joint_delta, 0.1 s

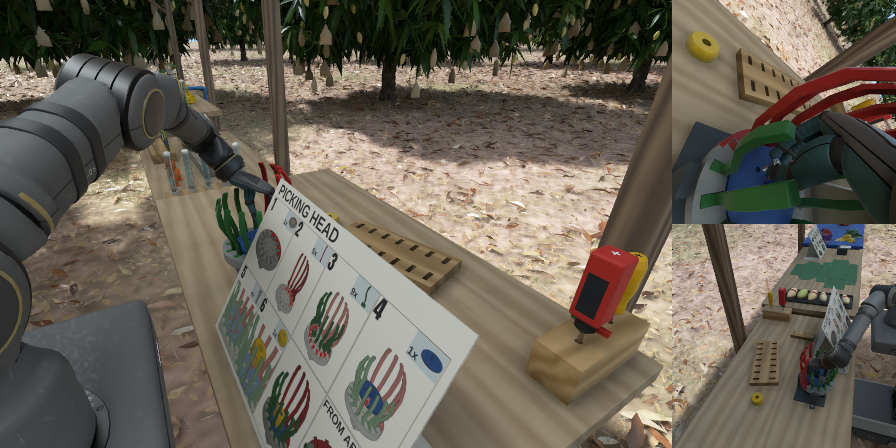R joints -53 65 16 52 -53 77 106, 416 422 123, -4 -8 -100, 88 -47 0, 5, tips 12 31 105, 20 50 106, 6 49 105. Torso joints 590. Base. Camera 210 -277 479, 43 78 -46, 87 -49 0

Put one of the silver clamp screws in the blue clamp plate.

R499505498498499496503497t500502500i500499500m500499500 B500500500
